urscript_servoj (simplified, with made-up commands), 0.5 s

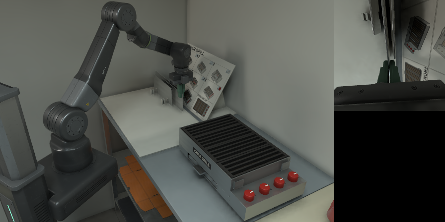R joints 6 50 66 0 64 113, 652 -125 955, 0 0 -100, 87 -49 0, 2. Torso joints 485. Base. Camera -492 -814 1603, 72 49 -48, 55 -83 -2
servoj([0.1015, 0.8701, 1.1490, 0.0008, 1.1192, 1.9789])
rq_move(249)
set_torso([0.485])
set_base([0.000, 0.000, 0.0000])

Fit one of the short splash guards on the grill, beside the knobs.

servoj([0.2122, 0.8383, 1.2115, 0.0010, 1.0898, 1.8701])
rq_move(254)
set_base([0.000, 0.000, -0.0004])
